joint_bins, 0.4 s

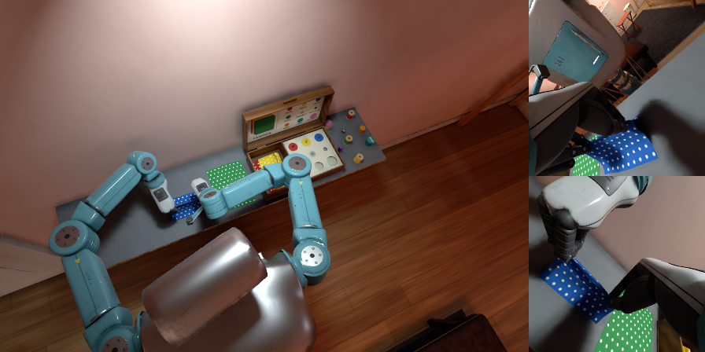R joints 84 26 -88 124 38 -96 91, 453 -47 72, 1 0 -100, 100 6 1, 0, tips 12 37 125, 17 49 125, 6 45 63. L joints 94 17 -93 73 122 -96 -119, 450 66 72, 0 -12 -99, 99 13 -2, 0, tips 13 -36 126, 17 -50 125, 7 -45 65. Torso joints 251. Base. Camera 77 -26 1136, 32 -23 -92, -40 -91 9

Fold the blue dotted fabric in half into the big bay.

129 128 129 128 129 127 128 0 128 128 128 128 129 128 128 128 128 129 127 129 128 128 127 129 0 128 128 128 128 128 128 128 128 128 128 128 128 128
